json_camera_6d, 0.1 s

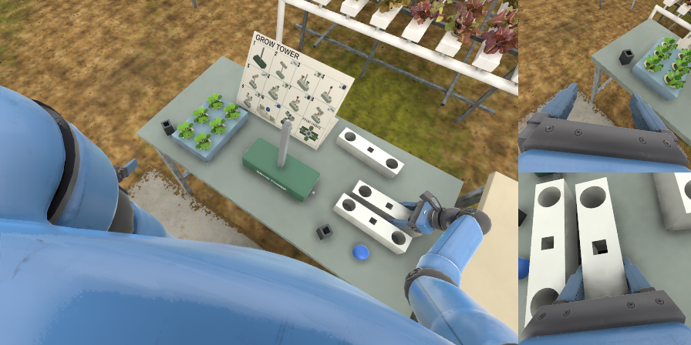R 479 145 890, -49 3 87, 59 -72 36, 62. L -468 -29 847, 4 -42 91, 100 -1 -5, 94. Base. Camera 891, 0 -44 -90
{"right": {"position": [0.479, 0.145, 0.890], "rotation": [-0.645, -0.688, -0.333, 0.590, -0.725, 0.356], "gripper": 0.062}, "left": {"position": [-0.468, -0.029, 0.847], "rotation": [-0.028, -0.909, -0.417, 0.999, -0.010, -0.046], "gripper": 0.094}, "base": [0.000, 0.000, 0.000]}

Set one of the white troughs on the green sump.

{"right": {"position": [0.479, 0.143, 0.886], "rotation": [-0.645, -0.688, -0.331, 0.590, -0.724, 0.356], "gripper": 0.052}, "left": {"position": [-0.468, -0.029, 0.847], "rotation": [-0.028, -0.909, -0.417, 0.999, -0.010, -0.046], "gripper": 0.094}, "base": [0.000, 0.000, 0.001]}
